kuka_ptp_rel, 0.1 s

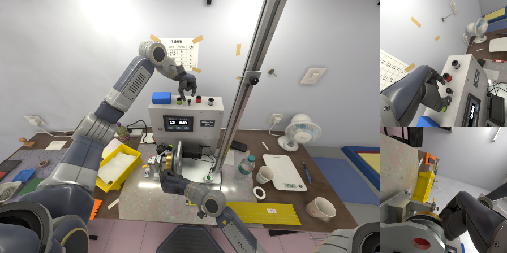R joints -29 -15 -12 112 -133 30 58, 354 115 958, 84 40 -36, -37 92 13, 0, tips 21 44 80, 18 48 125, 6 43 75, -10 40 66, -22 39 59. L joints 16 83 -49 65 69 -82 -5, 622 37 1180, 2 -7 -100, -70 71 -6, 20, tips 15 -22 124, 15 -72 125, 7 -43 74, -10 -40 66, -21 -39 59. Torso joints 641. Base. Head 3 46. Camera 114 5 1504, 69 3 -72, 5 -100 0

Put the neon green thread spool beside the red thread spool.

R: PTP_REL {A1 0.02, A2 0.06, A3 -0.07, A4 -0.01, A5 -0.15, A6 0.00, A7 0.15}
L: PTP_REL {A1 1.73, A2 -0.02, A3 -0.20, A4 4.79, A5 -1.18, A6 -0.68, A7 0.35}
L: GRIP(21.6)
